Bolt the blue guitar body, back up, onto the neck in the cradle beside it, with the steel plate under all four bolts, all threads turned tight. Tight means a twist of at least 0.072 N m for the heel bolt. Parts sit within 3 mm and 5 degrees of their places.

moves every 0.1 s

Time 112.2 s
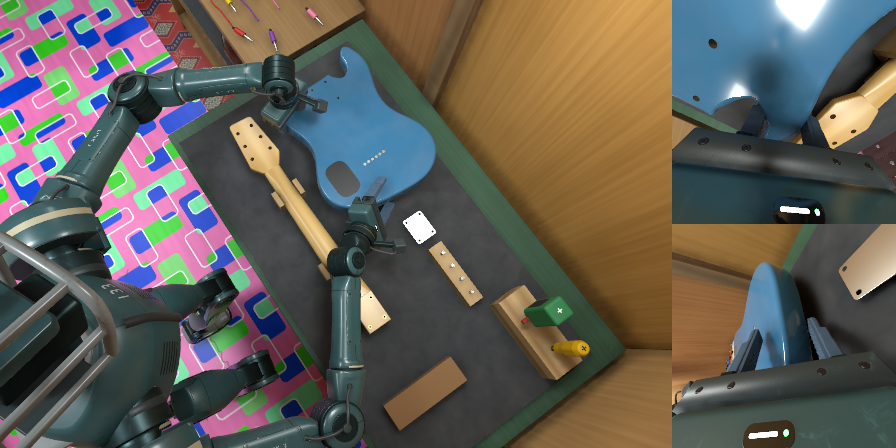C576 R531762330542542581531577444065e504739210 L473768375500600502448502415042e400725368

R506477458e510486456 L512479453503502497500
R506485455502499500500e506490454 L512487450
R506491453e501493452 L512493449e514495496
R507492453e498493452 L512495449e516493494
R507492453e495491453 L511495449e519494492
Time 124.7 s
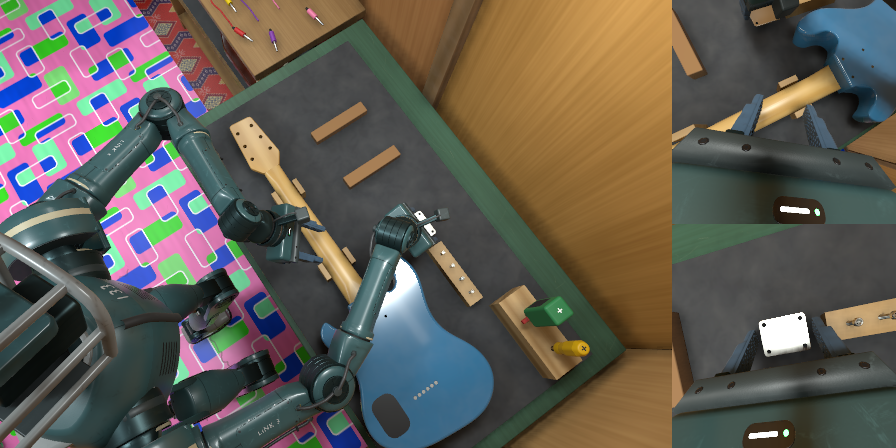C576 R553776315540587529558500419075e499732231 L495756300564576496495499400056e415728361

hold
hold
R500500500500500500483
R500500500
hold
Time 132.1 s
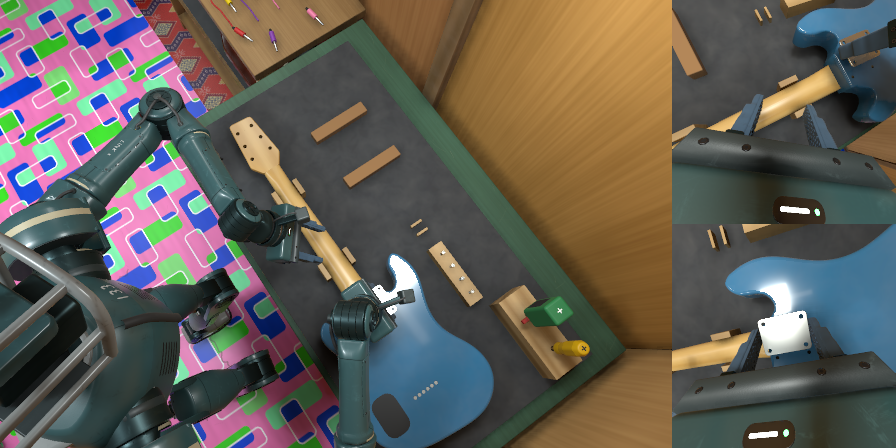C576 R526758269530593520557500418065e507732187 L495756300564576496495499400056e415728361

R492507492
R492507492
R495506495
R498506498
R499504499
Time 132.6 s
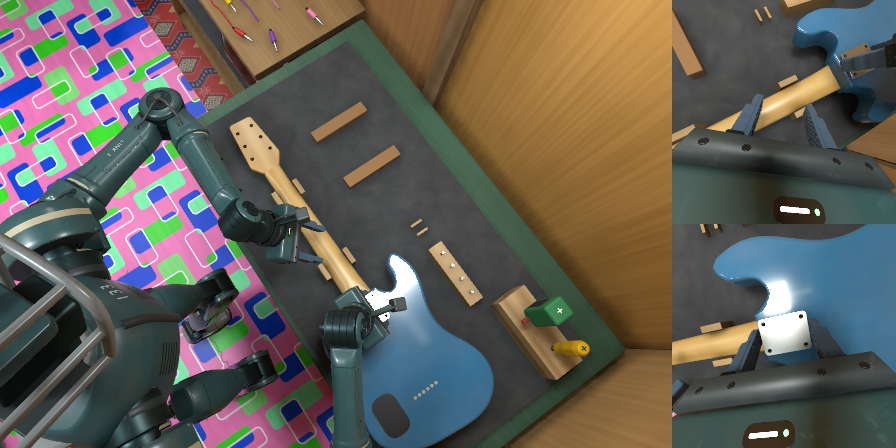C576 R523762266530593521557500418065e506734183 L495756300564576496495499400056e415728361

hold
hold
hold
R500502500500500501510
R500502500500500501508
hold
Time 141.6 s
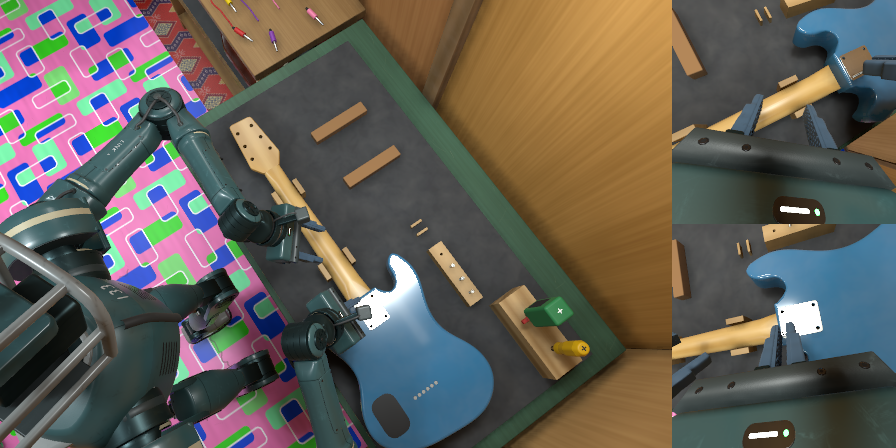C576 R515754268547582534557501418008e506734180 L495756300564576496495499400056e415728361

hold
hold
R500506500
R500511500
R500514500
R500513500
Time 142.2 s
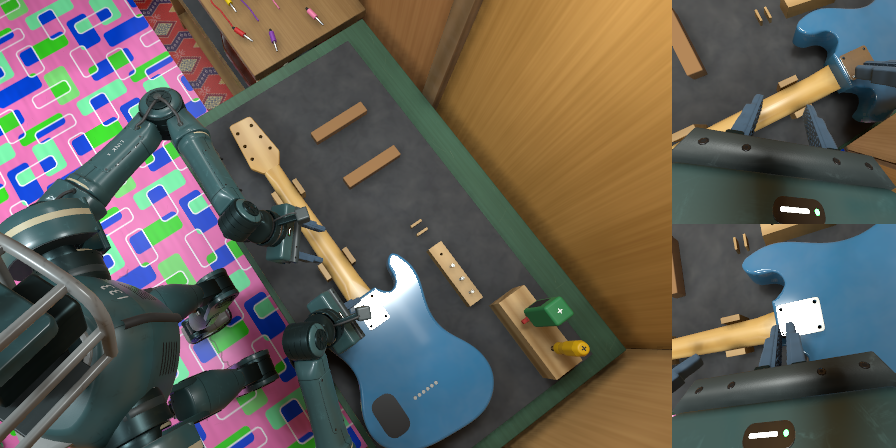C576 R515759268547582534557501418008e505736179 L495756300564576496495499400056e415728361

R500508500
hold
hold
R500500500500500500516
hold
hold
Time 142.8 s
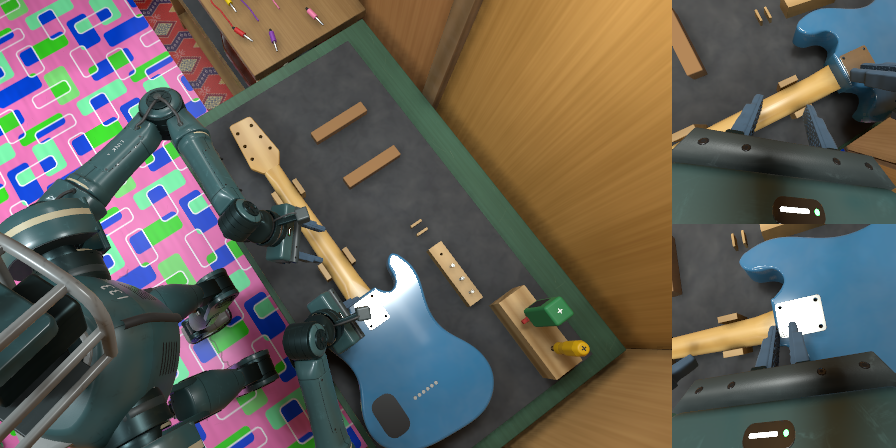C576 R515760268546582534557501418019e504737179 L495756300564576496495499400056e415728361

hold
hold
hold
hold
R502491500
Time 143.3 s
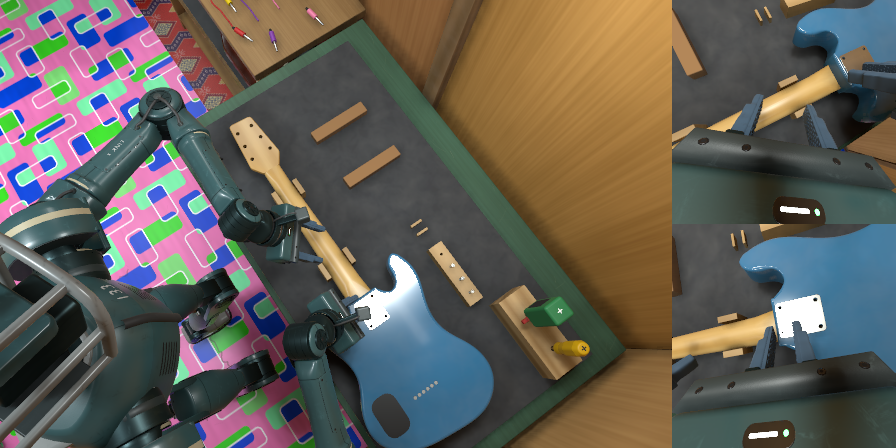C576 R515760268546582534557501418024e504737179 L495756300564576496495499400056e415728361

R506483502
R522485509
R539494516
R549500519
R550501519
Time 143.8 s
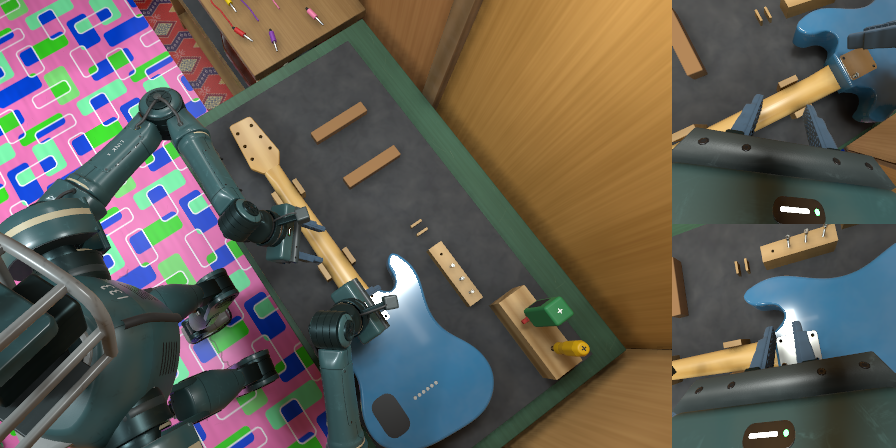C576 R529755273546582533557501418024e506734184 L495756300564576496495499400056e415728361

R550501519500500499500
R550501519
R550504520
R549508520
R546516521
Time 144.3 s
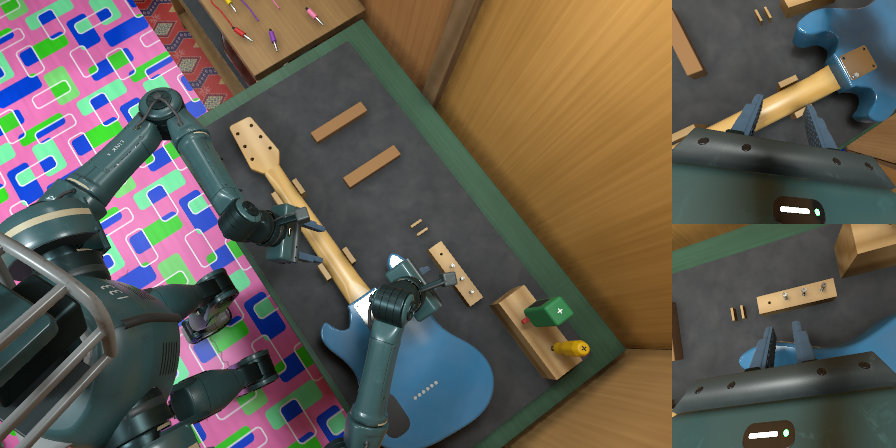C576 R555757284546582533557501418024e508732196 L495756300564576496495499400056e415728361

R540522521
R529522517
R519518512
R509510506
R503504502500500499500
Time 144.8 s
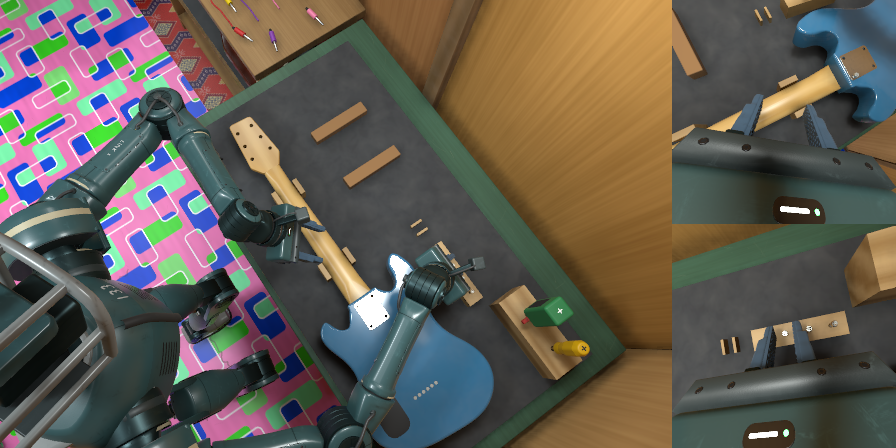C576 R568766291546582533557501418024e507732208 L495756300564576496495499400056e415728361

hold
hold
hold
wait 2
R499504500
R499508501
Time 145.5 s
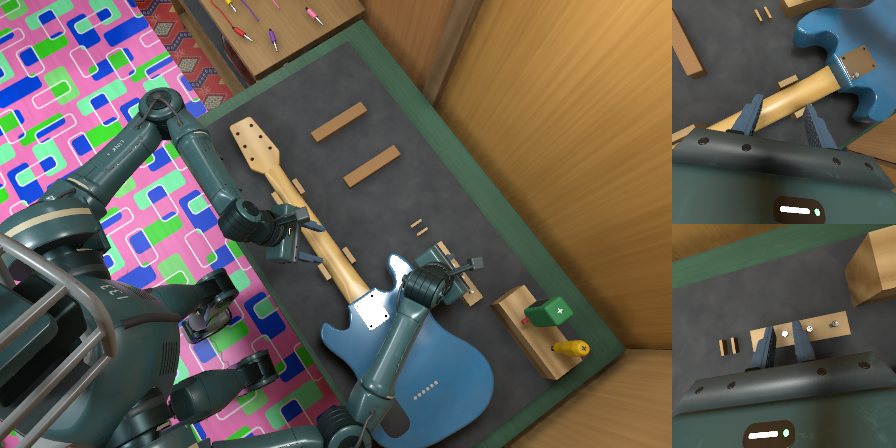C576 R568767291547582533558500418024e507733208 L495756300564576496495499400056e415728361

R500509501
R500507500
R500504500
R500502500
hold
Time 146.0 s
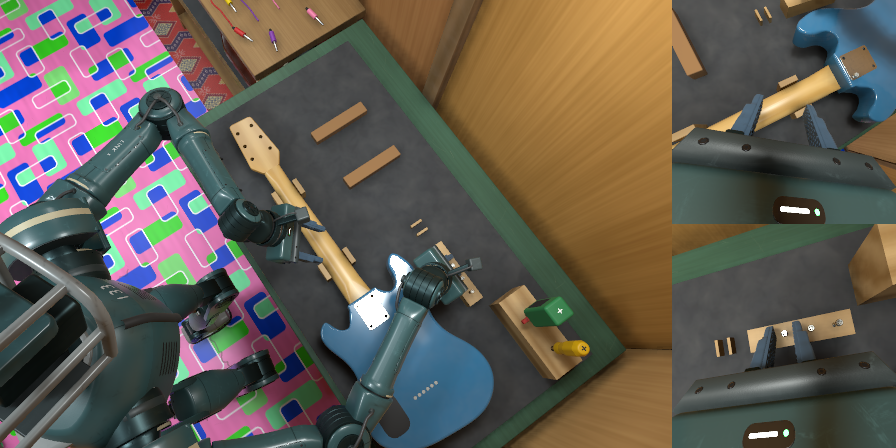C576 R568770292547582533557500418024e506734208 L495756300564576496495499400056e415728361

R500500500500500500496
hold
R500500500500500500496
hold
R500500500500500500496
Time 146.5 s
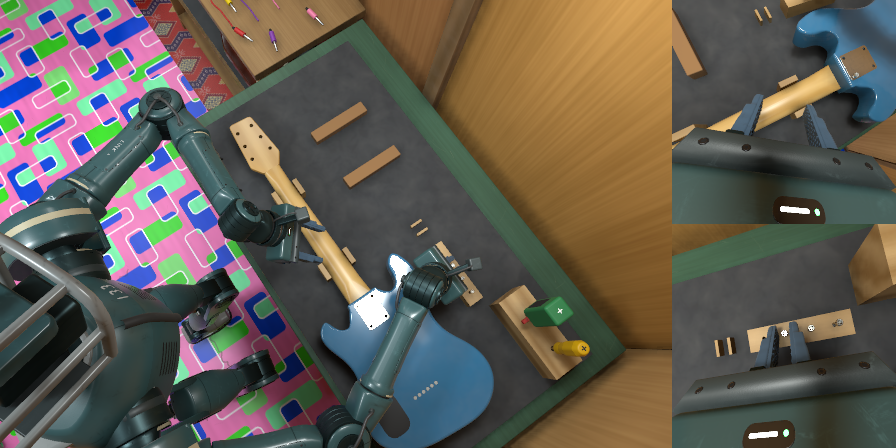C576 R568770292547582533557500418016e506734208 L495756300564576496495499400056e415728361

hold
R500500500500500500497
hold
R500500500500500500497
hold
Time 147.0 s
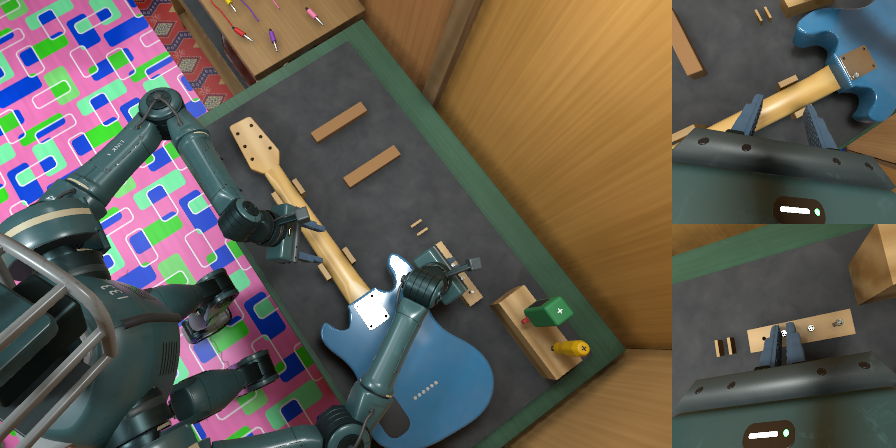C576 R568770292547582533557500418009e506734208 L495756300564576496495499400056e415728361

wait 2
R500494500
R500487500
R500480500
R499476499
R493470495
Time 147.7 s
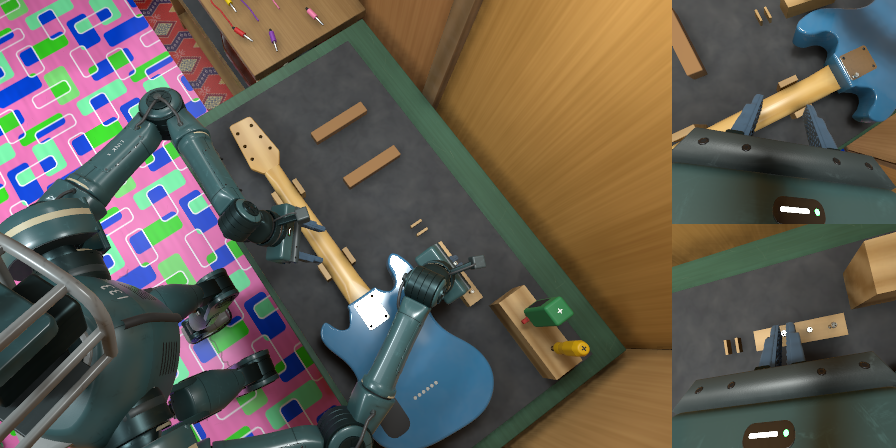C576 R568763292547582533558500418008e507731208 L495756300564576496495499400056e415728361

R486465490
R475468483
R467476476
R461487472
R459495470
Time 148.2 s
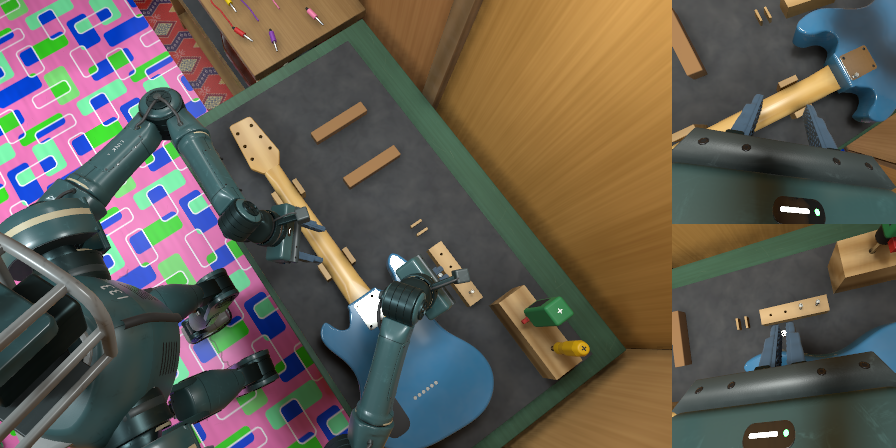C576 R557749283547582533557500418008e509728195 L495756300564576496495499400056e415728361

R458500469500500501500
R458501469
R458501469
R459502470
R464504475
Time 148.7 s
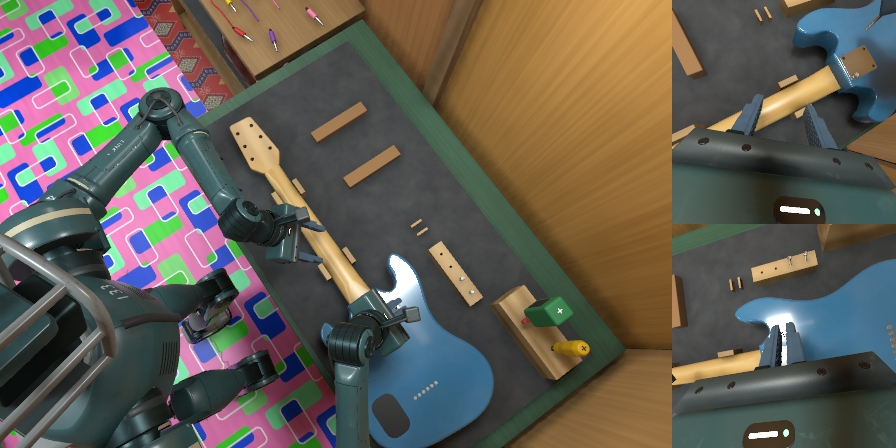C576 R533748265547581534557500418008e506730177 L495756300564576495495499400056e415728361

R471506480
R478508485500500501500
R484509489
R492505495
R498502499
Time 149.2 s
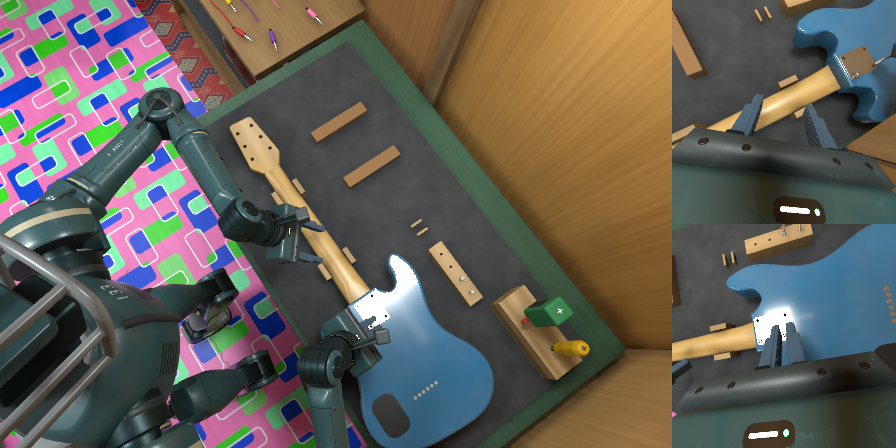C576 R523751258547582534557501418008e503732169 L495756300564576496495499400056e415728361

hold
R500500500
hold
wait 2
R499502500
R498503500
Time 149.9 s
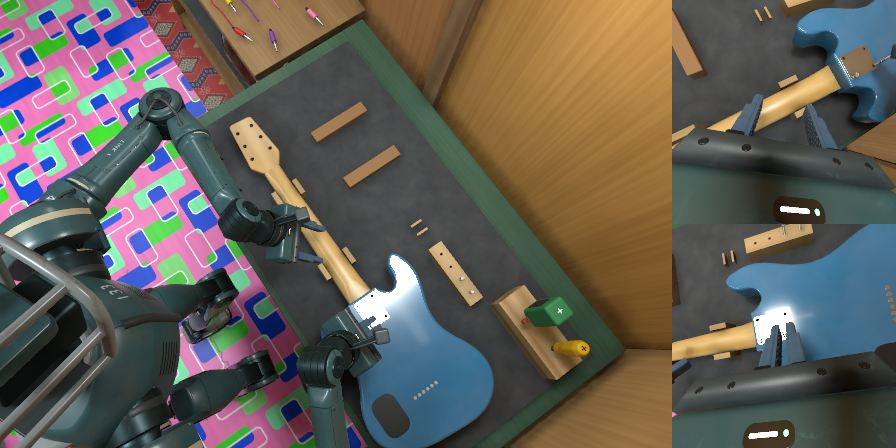C576 R522752258547582534557501418008e503732169 L495756300564576496495499400056e415728361

R499503499
R501503498
R501503499
R500504500
R500504501
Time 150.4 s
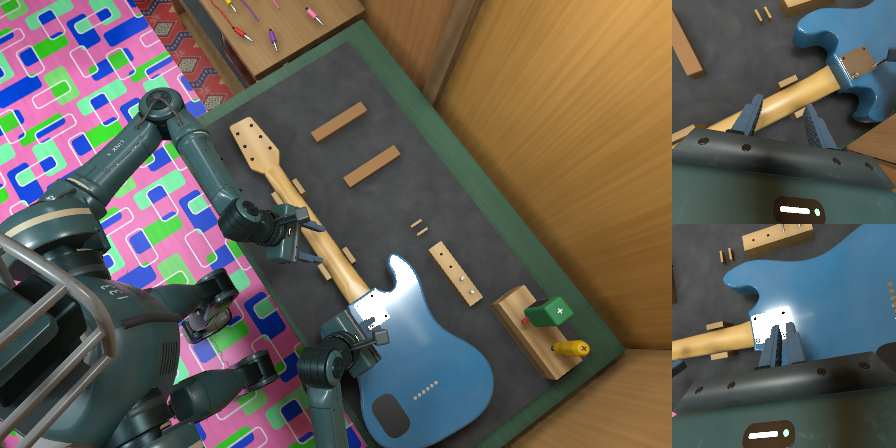C576 R522753258547582534557501418008e502732168 L495756300564576496495499400056e415728361

R500503500
R500502500
hold
hold
hold
R500505500
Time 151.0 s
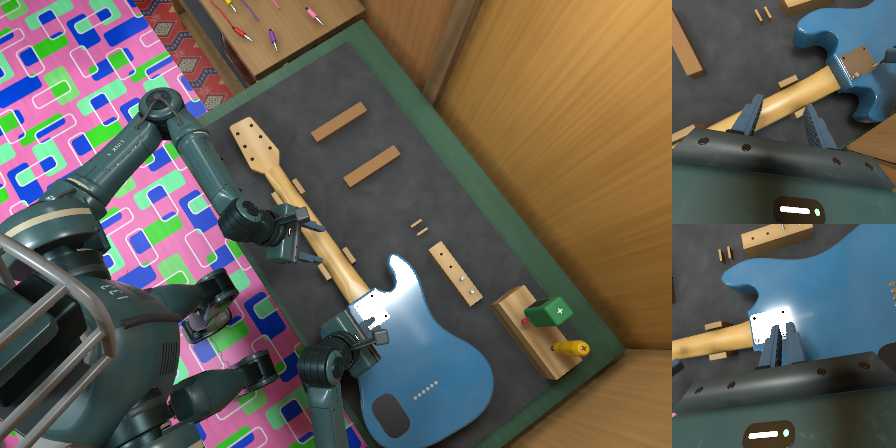C576 R522754258547582534557501418008e502733168 L495756300564576496495499400056e415728361

R499511500
R499514500
R500513500
R500508500
hold
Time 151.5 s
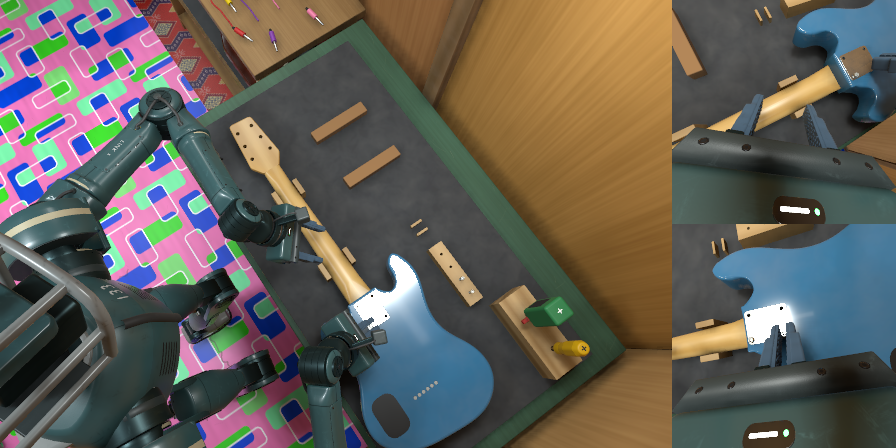C576 R522760258547582534557501418008e501735167 L495756300564576496495499400056e415728361

hold
R500500500500500500516
hold
hold
hold
